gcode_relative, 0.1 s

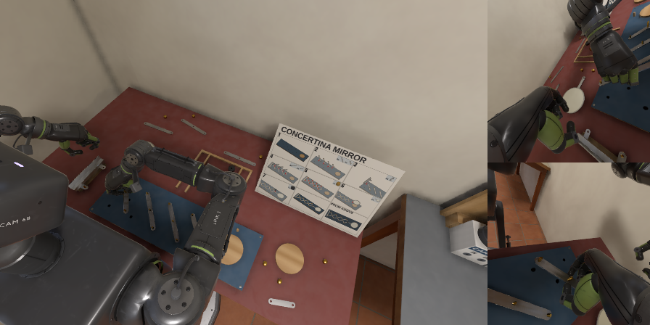R 242 190 71, -1 0 -100, -63 78 1, 5, tips 17 31 107, 18 58 108, 7 44 67, -10 41 59, -22 41 54. L 293 361 159, 1 0 -100, -82 57 -1, 10, tips 18 -29 106, 18 -65 108, 6 -44 74, -10 -41 66, -21 -39 59. Base. Camera 77 -300 838, 52 18 -84, 41 -91 6

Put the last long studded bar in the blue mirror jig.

T1 G91 G1 X-1.4 Y3.6 Z-11.0 A0.1 B-0.1 C1.6 S1.6
T2 G91 G1 X0.0 Y0.0 Z0.0 A0.0 B0.0 C0.0 S10.5
